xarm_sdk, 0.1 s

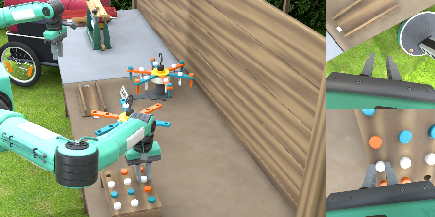R 488 -402 80, 2 0 -100, -98 22 -2, 22. L 438 342 256, 1 -1 -100, -77 -64 0, 28. Base. Camera -44 -1518 1038, 42 77 -49, 88 -47 1
right.set_servo_cartesian([488.0, -401.9, 80.3, -179.1, 0.3, -102.5])
right.set_gripper_position(166)
left.set_servo_cartesian([438.2, 342.1, 256.0, -179.9, -0.5, -50.0])
left.set_gripper_position(214)
base.move(0.0, 0.0, 0.0)

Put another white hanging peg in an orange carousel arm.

right.set_servo_cartesian([488.1, -401.5, 80.3, -179.1, 0.3, -102.6])
right.set_gripper_position(0)
left.set_servo_cartesian([438.3, 342.1, 255.8, -179.9, -0.6, -50.0])
base.move(0.0, 0.1, 0.0)
